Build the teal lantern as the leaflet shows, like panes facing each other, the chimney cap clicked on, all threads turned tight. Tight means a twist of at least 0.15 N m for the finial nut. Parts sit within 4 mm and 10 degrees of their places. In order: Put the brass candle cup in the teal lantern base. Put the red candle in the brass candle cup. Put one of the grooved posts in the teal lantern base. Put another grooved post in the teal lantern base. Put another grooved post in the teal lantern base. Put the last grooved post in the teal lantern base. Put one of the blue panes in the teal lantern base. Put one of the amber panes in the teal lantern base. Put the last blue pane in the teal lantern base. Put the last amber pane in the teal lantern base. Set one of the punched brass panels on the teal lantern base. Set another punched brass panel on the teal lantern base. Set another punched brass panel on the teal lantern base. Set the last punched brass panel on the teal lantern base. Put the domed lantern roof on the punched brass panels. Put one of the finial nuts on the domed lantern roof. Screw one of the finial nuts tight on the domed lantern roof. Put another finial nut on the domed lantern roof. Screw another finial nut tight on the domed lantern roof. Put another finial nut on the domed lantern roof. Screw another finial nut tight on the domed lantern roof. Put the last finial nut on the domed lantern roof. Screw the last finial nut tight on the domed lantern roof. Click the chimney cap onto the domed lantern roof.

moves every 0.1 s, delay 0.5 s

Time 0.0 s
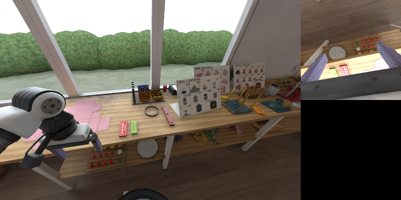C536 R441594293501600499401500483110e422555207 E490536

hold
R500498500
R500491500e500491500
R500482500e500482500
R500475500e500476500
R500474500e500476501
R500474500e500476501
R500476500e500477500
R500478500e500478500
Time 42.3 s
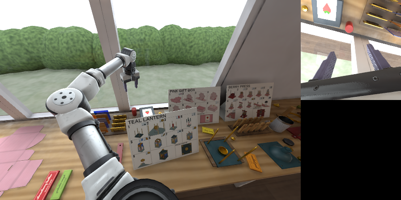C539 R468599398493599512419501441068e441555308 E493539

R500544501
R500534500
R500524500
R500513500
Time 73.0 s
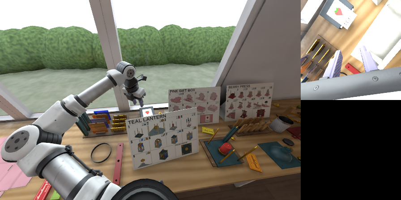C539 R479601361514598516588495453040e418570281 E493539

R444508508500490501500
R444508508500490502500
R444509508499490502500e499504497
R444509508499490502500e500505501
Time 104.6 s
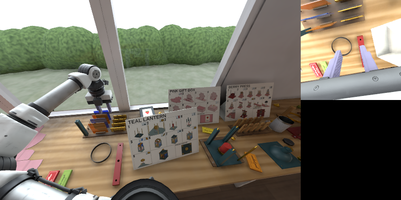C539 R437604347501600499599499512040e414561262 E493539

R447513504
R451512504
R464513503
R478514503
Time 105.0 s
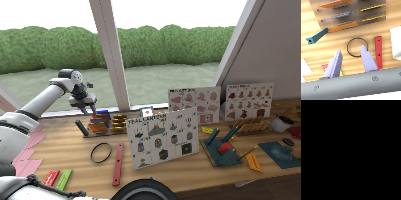C539 R411610348501600499599499512040e413566261 E493539

R490509502
R497503501
hold
hold
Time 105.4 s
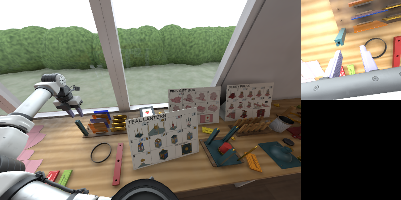C539 R391615349501600499599499511040e413568264 E493539

R501508501500500500496
R501515501
R501521501
R500521501
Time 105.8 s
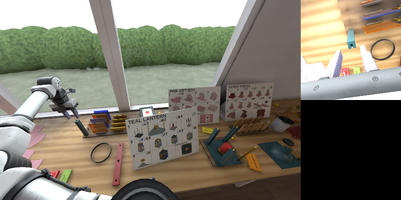C539 R385619350501600499599499511040e413570266 E493539

R500522500
R501522500
R501520500
R501516501
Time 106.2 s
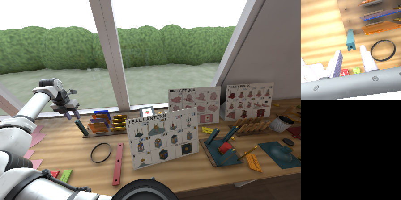C539 R386623350501600499599499511040e413572266 E493539

R500509501
R500504500
hold
R500500500500499500464
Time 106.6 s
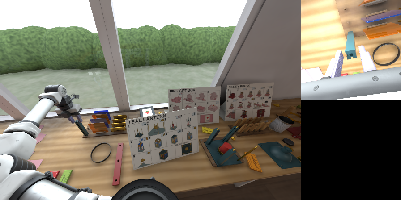C539 R386631351501600499599499511036e412576265 E493539

hold
hold
hold
hold
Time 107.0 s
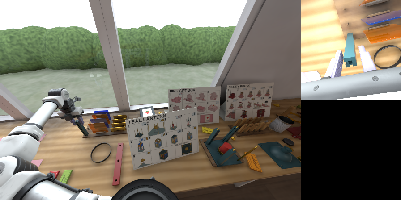C539 R386636351501600499599499511036e412578265 E493539

hold
hold
hold
R500487499
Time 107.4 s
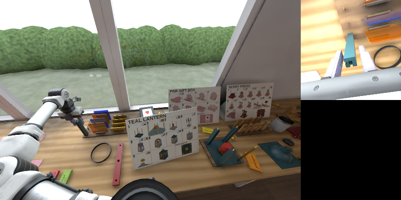C539 R386636351501600499599499512030e412578265 E493539

R500473499
R500458500
R502449500
R507444499
R513444498500501499500
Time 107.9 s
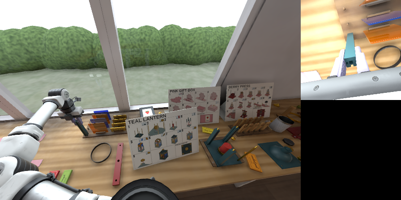C539 R386635351501600499599499512019e412577265 E493539

R523449496500504499500e503479496
R534455494500508500500e503475491
R543464492500510500500e504471486
R549470491500510500500e505473485
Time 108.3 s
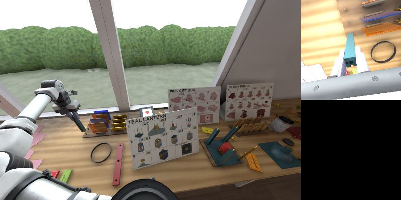C539 R386620351501600499599500512019e413570266 E493539

R552474491500510499500e504482489
R553476492499511499500
R553476492499511499500
R553476491500510500500
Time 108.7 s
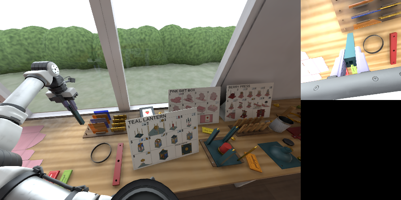C539 R395599349501600499600499506019e415560264 E493539

R553475490500510500500
R553475490500510499500
R553476491500510499500
R554478492500510499500
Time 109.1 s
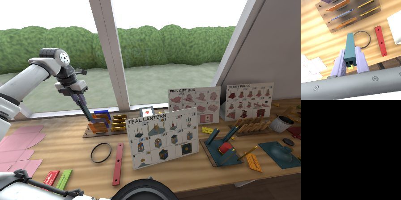C539 R419586345500600499599499489019e417549259 E493539

R555480491499511499500
R556484491499511499500e506494517
R557488490500510500500e507495519
R558493490500510499500
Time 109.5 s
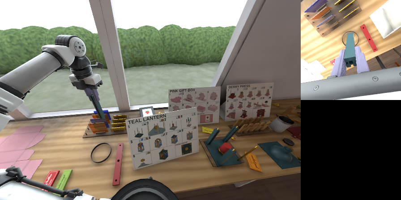C539 R440575341500600499597500475019e420543259 E493539

R558496490500510499500
R558498491500510499500
R558500490500510500500
R558500490500511500500e517494531
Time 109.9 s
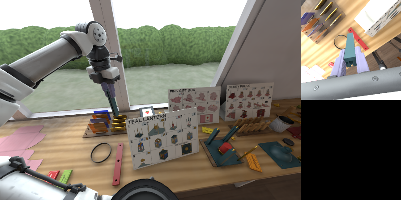C539 R463568338500600499592499461019e423539265 E493539

R558500490500511499500e518502540
R558502490500510499500e521505543
R557504490500510499500e526500540
R558504490500510500500e531504544
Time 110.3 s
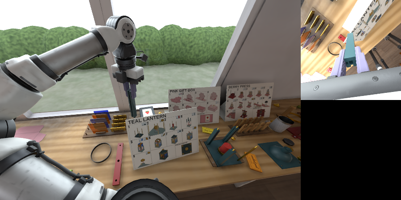C539 R487566334500600499585499448019e429534274 E493539

R558505489500510500500e535502541
R557508490499510499500e539505541
R556509490499510499500e542506540
R557509490500510499500e545502534
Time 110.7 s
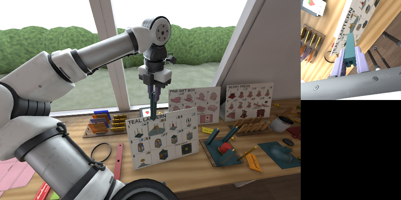C539 R511567330500600499577499436019e438534290 E493539

R557509490501510500500e549504532
R557509490500510500500e553509531
R557509490500510499500e553508526
R556509490500510499500
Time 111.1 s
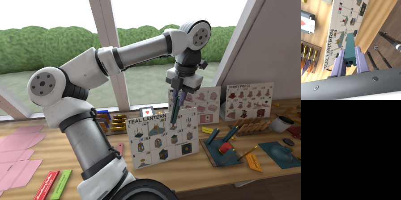C539 R535569326500600498566499425019e454536308 E493539

R556509490501510499500
R557509490501510499500
R557509491500510500500
R557509491500510500500
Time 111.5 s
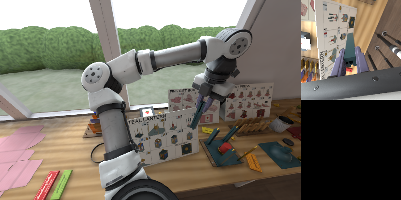C539 R556573322499600499556499417019e470537318 E493539

R557509491500510499500
R556509490500510499500
R556509491500510499500
R556509491501510499500
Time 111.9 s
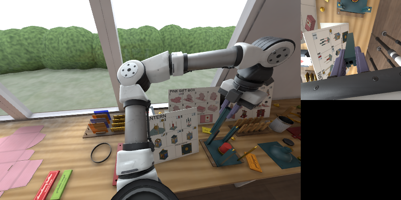C539 R583577318499600499542499409019e499538325 E493539

R555510492501509499500
R551511493501508499500
R538512495500506499500
R524512497500505499500
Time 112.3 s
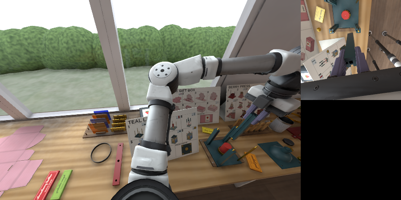C539 R606581313498600498528499404019e522540323 E493539

R511508500500503499500
hold
hold
hold
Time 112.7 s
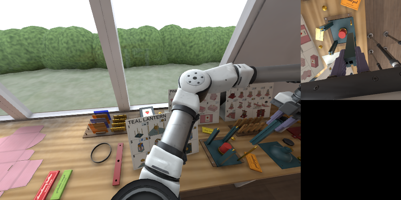C539 R628586310498600499516499401019e542545317 E493539

hold
R499504501500501501500
R498509501
R499512501500501500500
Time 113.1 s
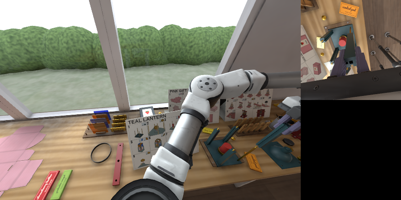C539 R633589309499600499513499401019e545546316 E493539

R500511501
R500507500
hold
hold
hold
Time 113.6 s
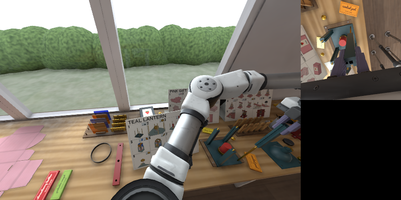C539 R632591309498600499512499401019e544547317 E493539

R500506501
R500513501
R500520500
R500524500
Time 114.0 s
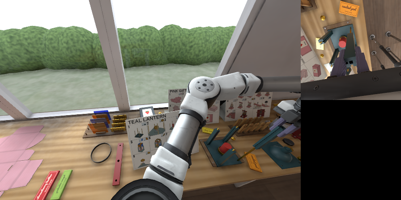C539 R632593309499600499511499401019e544548317 E493539

R500533500
R500540501
R500544501
R500544501501500500500
R500543501
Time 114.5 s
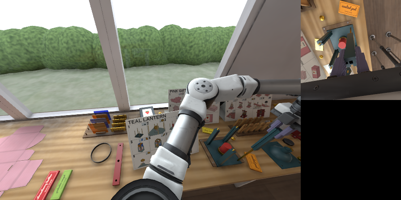C539 R632599310499600499511499401019e544552319 E493539

R500541501
R500532502
R500522502
R500515501
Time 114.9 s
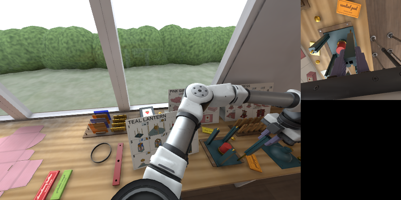C539 R632614309499600498511499401019e543557321 E493539

R500511501
R500506501
hold
hold
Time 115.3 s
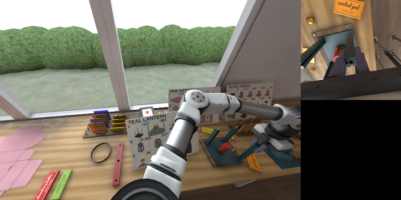C539 R632631310499600499511499401019e544566323 E493539

R499501501500500500514
hold
hold
hold
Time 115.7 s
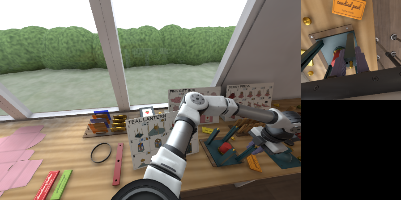C539 R632635310499600499511499401019e544567323 E493539

hold
hold
hold
hold
R500488499
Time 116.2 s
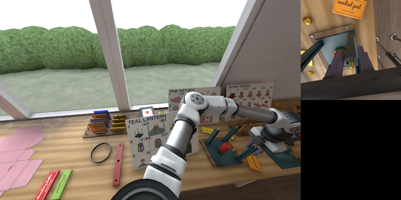C539 R632635310499600499511499401033e544567323 E493539

R500475500500500500492
R496461501
R489457503500498500500
R477463507500492500500
R466474511499485501500
R458482514499481501500
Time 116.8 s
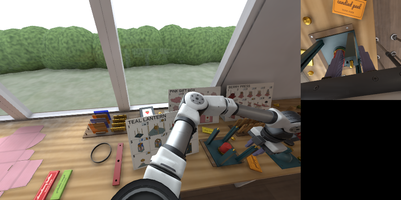C539 R632632309499600499511499401033e544565323 E493539

R453486516500480501500
R451488517500481500500e451490511
R450488517499481500500
R450488517499480501500
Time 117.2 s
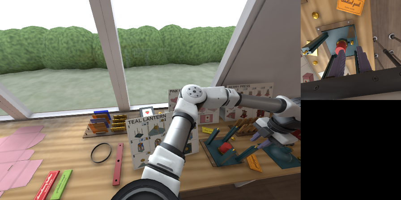C539 R627618311499600500516500401025e538558324 E493539

R450489516499480501500
R451489516500481501500e451504503
R450488517500481501500e451509502
R450488517499480501500e451501496
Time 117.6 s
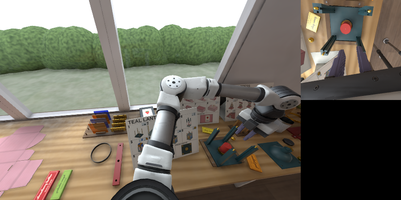C539 R608611317499600499542500409025e520552329 E493539

R450488517499480501500
R451489516500481501500
R451489517500481501500
R450491517499481501500
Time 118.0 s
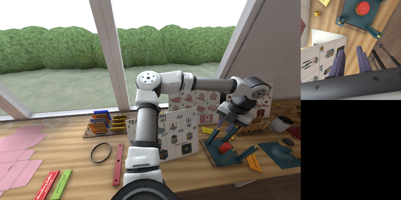C539 R585605325499600499568499427025e493551330 E493539

R450492517499481500500
R449495516500480500500
R449496517500480501500
R449498517500481501500
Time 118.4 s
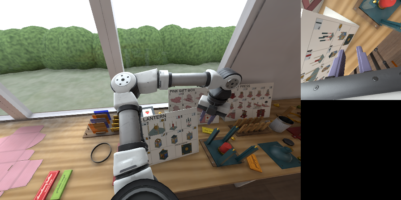C539 R567601331499600498584500446025e478549327 E493539

R449499517500481501500e466503476
R449500517500481501500
R449500518500481501500
R449501518500481501500
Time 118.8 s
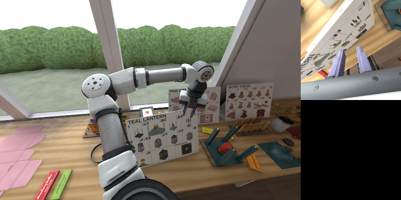C539 R543597338500600497597499476025e455547315 E493539

R449502517500480500500
R450503517500480500500
R450505516500481501500
R450507516500481501500
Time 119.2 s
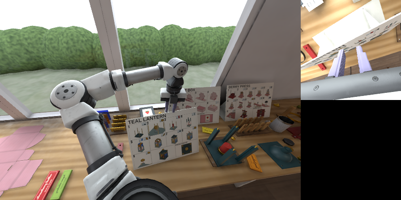C539 R522597345500600497600500503025e441547305 E493539

R450510517500481501500
R451512517501481501500
R451514516501480500500
R451515516500480500500e489511489
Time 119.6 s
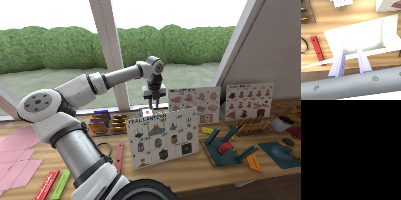C539 R501598352501600497595500531025e432548295 E493539

R451516516500481501500
R452516517500481501500
R451515516501481501500
R451515516501481501500
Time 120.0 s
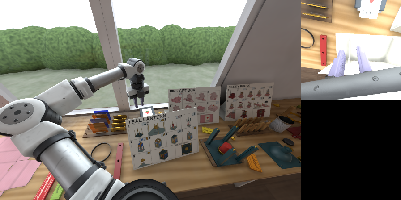C539 R481602359501600497583501556025e426551287 E493539

R451515516501481500500
R452515516500480500500
R451515516500480501500
R452515517501481501500
